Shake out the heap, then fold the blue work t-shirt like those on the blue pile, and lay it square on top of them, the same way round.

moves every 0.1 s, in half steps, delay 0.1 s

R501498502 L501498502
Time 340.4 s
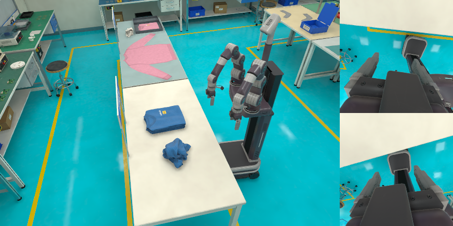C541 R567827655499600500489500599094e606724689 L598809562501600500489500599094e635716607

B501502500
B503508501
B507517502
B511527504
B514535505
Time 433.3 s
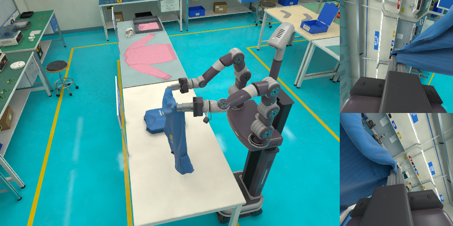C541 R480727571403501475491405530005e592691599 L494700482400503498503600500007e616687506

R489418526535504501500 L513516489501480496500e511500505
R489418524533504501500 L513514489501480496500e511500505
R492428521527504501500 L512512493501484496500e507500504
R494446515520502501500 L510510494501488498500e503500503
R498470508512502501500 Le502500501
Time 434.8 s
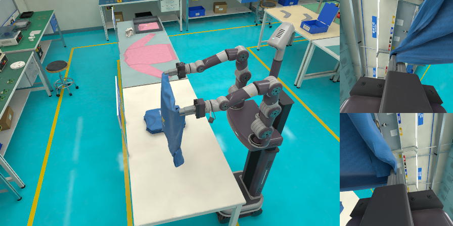C541 R476705578402507480493400499004e599688601 L496705479402506480506600501007e619688508

hold
hold
hold
hold
hold
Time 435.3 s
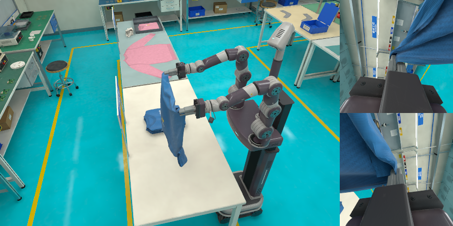C541 R476705578402507480493400499004e599688601 L496705479402506480506600501007e619688508

hold
hold
hold
hold
hold
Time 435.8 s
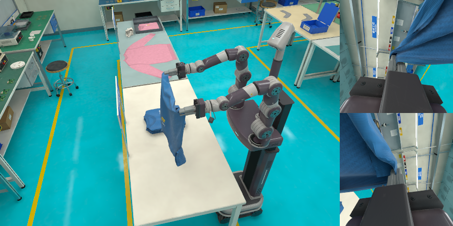C541 R476705578402507480493400499004e599688601 L496705479402506480506600501007e619688508

hold
hold
hold
hold
hold
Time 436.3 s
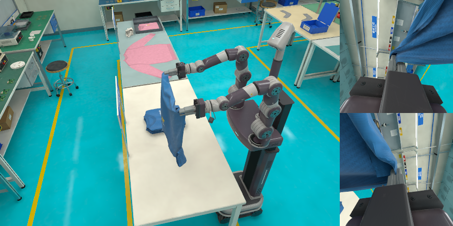C541 R476705578402507480493400499004e599688601 L496705479402506480506600501007e619688508

hold
hold
hold
hold
hold
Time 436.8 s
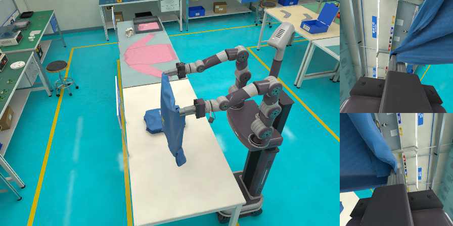C541 R476705578402507480493400499004e599688601 L496705479402506480506600501007e619688508

hold
hold
hold
hold
hold
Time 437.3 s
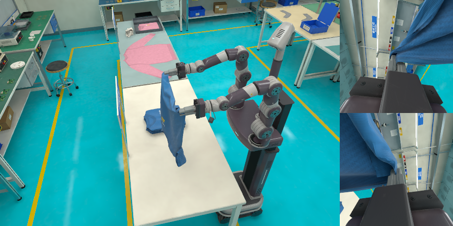C541 R476705578402507480493400499004e599688601 L496705479402506480506600501007e619688508

hold
hold
hold
hold
hold
hold
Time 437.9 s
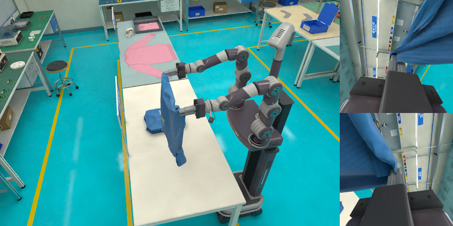C541 R476705578402507480493400499004e599688601 L496705479402506480506600501007e619688508

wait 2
B497500500
B491500500
B481500500
B471501500
B462501500
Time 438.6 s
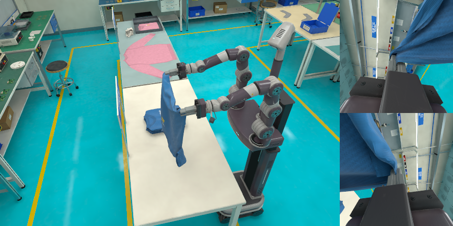C541 R478706578402508480492400499004e603688601 L499706480402507480507600501007e623687509

B455501499
B447501499
B441501499
B436501500
B433501500
